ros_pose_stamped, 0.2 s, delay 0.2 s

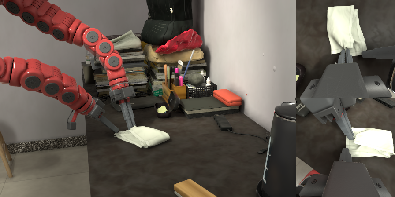R 497 -83 22, 60 32 -74, 47 -88 0, 0. L 560 -66 19, 17 -41 -90, -92 -39 0, 3. Camera 416 -1273 474, 16 95 -28, 98 -18 -5
right_pose: {position: {x: 0.4974, y: -0.0830, z: 0.0217}, orientation: {x: -0.905, y: -0.225, z: -0.351, w: 0.087}}
right_gripper: {position: 0.0000}
left_pose: {position: {x: 0.5603, y: -0.0658, z: 0.0185}, orientation: {x: 0.812, y: -0.539, z: 0.189, w: 0.125}}
left_gripper: {position: 0.0031}

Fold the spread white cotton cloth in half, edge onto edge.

right_pose: {position: {x: 0.4803, y: -0.0942, z: 0.0549}, orientation: {x: -0.914, y: -0.219, z: -0.332, w: 0.080}}
right_gripper: {position: 0.0290}
left_pose: {position: {x: 0.5515, y: -0.0671, z: 0.0396}, orientation: {x: 0.824, y: -0.546, z: 0.125, w: 0.086}}
left_gripper: {position: 0.0018}
